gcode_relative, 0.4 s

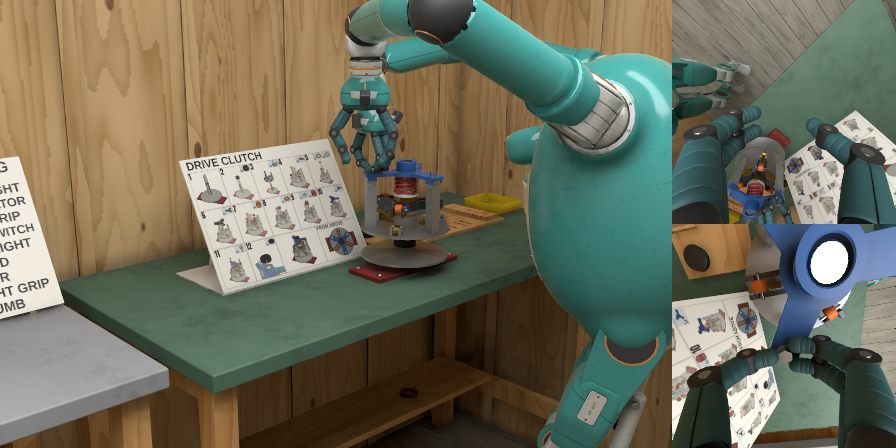R 508 -45 226, 0 -1 -100, -86 51 0, 9, tips 0 -13 129, 12 12 131, -12 12 131. L 408 239 317, 1 0 -100, 95 33 1, 50, tips 0 34 145, 12 -33 147, -12 -33 146. Base. Camera -166 1655 604, 39 -88 -26, -91 -41 -1

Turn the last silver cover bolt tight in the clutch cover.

T1 G91 G1 X-2.1 Y-1.3 Z-0.1 A-0.2 B-0.4 C-49.6 S0.0
T1 M100 (thumb) 0.0 1.0 -0.5
T1 M100 (index) 0.0 -1.8 -0.5
T1 M100 (middle) 0.0 -1.7 -0.5
T2 G91 G1 X0.0 Y0.0 Z0.0 A0.0 B0.0 C0.0 S50.0
